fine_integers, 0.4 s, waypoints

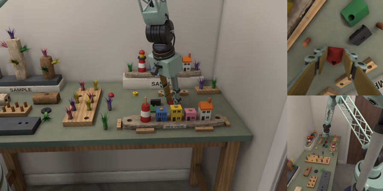R 851 -49 29, 26 -5 -96, 19 98 0, 43. Base. Camera 55 -567 544, 67 58 -46, 66 -76 -1
85081,-4874,2873,2713,28607,-313,4338,0,0,0

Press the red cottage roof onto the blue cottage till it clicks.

85083,-4874,3520,2712,28608,-316,3347,-10,0,-2
